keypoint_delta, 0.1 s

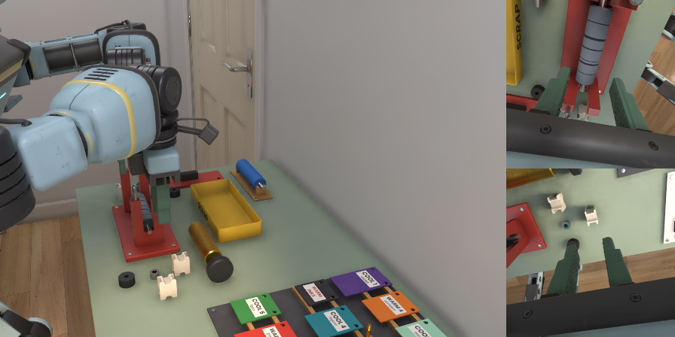R -152 408 738, 0 100 0, 36 0 -93, 29. L -242 428 969, 0 100 0, -93 0 -36, 48. Base. Camera 1381, 0 41 91, 100 0 0

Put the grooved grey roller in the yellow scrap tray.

R500500500 L500523500 B500500500
